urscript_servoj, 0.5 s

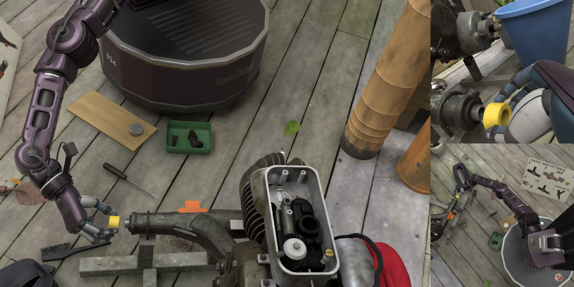R joints 25 62 -26 31 -30 51 152, 488 -544 213, 51 69 -51, 81 -59 0, 26, tips 8 18 104, 16 56 105, -2 56 105, -9 36 47, -18 36 43. Torso joints 16. Base. Camera 925 -752 1041, -44 47 -76, 63 77 11
servoj([0.4382, 1.0763, -0.4616, 0.5482, -0.5246, 0.8975, 2.6544])
rq_move(174)
set_thumb([0.008, 0.018, 0.104])
set_index([0.016, 0.056, 0.105])
set_middle([-0.002, 0.056, 0.105])
set_ring([-0.009, 0.036, 0.047])
set_little([-0.018, 0.036, 0.043])
set_torso([0.016])
set_base([0.000, 0.000, 0.0000])

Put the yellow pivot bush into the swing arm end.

servoj([0.4105, 1.0483, -0.3938, 0.5294, -0.4705, 0.9176, 2.5556])
rq_move(220)
set_thumb([0.013, 0.059, 0.084])
set_index([0.017, 0.034, 0.096])
set_middle([0.004, 0.036, 0.094])
set_ring([-0.009, 0.036, 0.046])
